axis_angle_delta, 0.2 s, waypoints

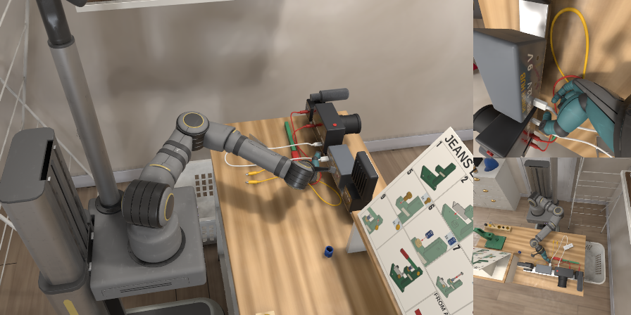R 565 223 59, 55 83 0, 1 0 -100, 12, tips 14 22 91, 14 57 91, 5 37 60. Base. Camera 154 -694 1030, 12 70 -70, 99 -17 0

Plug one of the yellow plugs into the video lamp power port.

position: 0.0 0.0 0.0; gripper: 1.3; thumb: 0.0 0.0 -0.1; index: 0.0 0.1 0.0; middle: 0.0 0.0 0.2
base: 0.0 0.0 0.0
